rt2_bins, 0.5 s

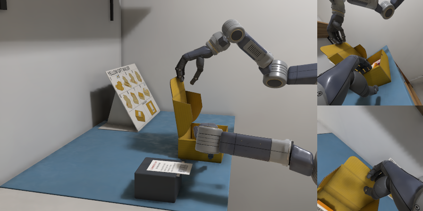R 700 -43 1085, 22 -1 -98, 97 10 22, 24, tips 15 27 125, 21 66 125, 4 66 125, -12 67 122, -27 69 109. L 590 100 882, 7 -60 -79, -14 78 -61, 52, tips 15 -14 124, 21 -80 125, 4 -81 125, -12 -79 121, -27 -82 109. Base. Camera 489 1181 1253, 25 -95 -21, -97 -26 1

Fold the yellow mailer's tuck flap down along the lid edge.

0 128 129 128 128 128 128 192 128 128 128 128 128 128 128 128 128 128 128 128 128 128 128 128 128 128 128 128 128 159 128 128 128 128 128 128 128 129 128 127 127 129 128 128 128 128 128 128
